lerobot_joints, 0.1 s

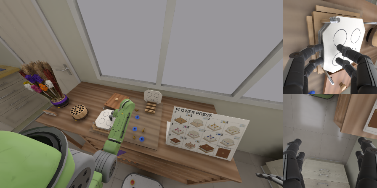R joints 66 -26 95 46 115 153 36, 237 -553 153, 0 0 -100, 98 22 0, 126, tips 18 -74 147, 18 74 147, -18 74 147, -18 -74 147. L joints 0 -31 77 56 12 -125 -53, 448 328 69, 0 52 -85, 0 85 52, 29, tips 18 23 147, 18 -23 147, -18 -23 146, -18 23 147. Torso joints 762. Base. Camera 111 20 752, 69 18 -70, 25 -97 0
{"right_j1.pos": 66.3, "right_j2.pos": -26.4, "right_j3.pos": 94.9, "right_j4.pos": 46.3, "right_j5.pos": 115.5, "right_j6.pos": 153.2, "right_j7.pos": 36.4, "right_grip.pos": 100, "right_thumb_x.pos": 18.4, "right_thumb_y.pos": -73.9, "right_thumb_z.pos": 146.7, "right_index_x.pos": 18.4, "right_index_y.pos": 73.7, "right_index_z.pos": 146.7, "right_middle_x.pos": -18.4, "right_middle_y.pos": 73.7, "right_middle_z.pos": 146.7, "right_ring_x.pos": -18.4, "right_ring_y.pos": -73.7, "right_ring_z.pos": 146.7, "left_j1.pos": 0.2, "left_j2.pos": -30.9, "left_j3.pos": 77.3, "left_j4.pos": 55.9, "left_j5.pos": 11.9, "left_j6.pos": -124.9, "left_j7.pos": -52.8, "left_grip.pos": 23, "left_thumb_x.pos": 18.4, "left_thumb_y.pos": 22.6, "left_thumb_z.pos": 146.7, "left_index_x.pos": 18.4, "left_index_y.pos": -22.7, "left_index_z.pos": 146.7, "left_middle_x.pos": -18.4, "left_middle_y.pos": -22.9, "left_middle_z.pos": 146.4, "left_ring_x.pos": -18.4, "left_ring_y.pos": 22.7, "left_ring_z.pos": 146.7, "t1.pos": 761.9, "forward.pos": 0.0, "left.pos": 0.0, "turn_left.pos": 0.0}

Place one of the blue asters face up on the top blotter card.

{"right_j1.pos": 66.3, "right_j2.pos": -26.4, "right_j3.pos": 94.9, "right_j4.pos": 46.3, "right_j5.pos": 115.5, "right_j6.pos": 153.2, "right_j7.pos": 36.4, "right_grip.pos": 100, "right_thumb_x.pos": 18.4, "right_thumb_y.pos": -73.8, "right_thumb_z.pos": 146.7, "right_index_x.pos": 18.4, "right_index_y.pos": 73.6, "right_index_z.pos": 146.7, "right_middle_x.pos": -18.4, "right_middle_y.pos": 73.6, "right_middle_z.pos": 146.7, "right_ring_x.pos": -18.4, "right_ring_y.pos": -73.6, "right_ring_z.pos": 146.7, "left_j1.pos": 0.5, "left_j2.pos": -31.0, "left_j3.pos": 77.7, "left_j4.pos": 55.7, "left_j5.pos": 13.5, "left_j6.pos": -125.1, "left_j7.pos": -52.7, "left_grip.pos": 23, "left_thumb_x.pos": 18.4, "left_thumb_y.pos": 22.7, "left_thumb_z.pos": 146.7, "left_index_x.pos": 18.4, "left_index_y.pos": -22.8, "left_index_z.pos": 146.6, "left_middle_x.pos": -18.4, "left_middle_y.pos": -23.0, "left_middle_z.pos": 146.3, "left_ring_x.pos": -18.4, "left_ring_y.pos": 22.6, "left_ring_z.pos": 146.7, "t1.pos": 761.9, "forward.pos": 0.0, "left.pos": 0.0, "turn_left.pos": 0.0}
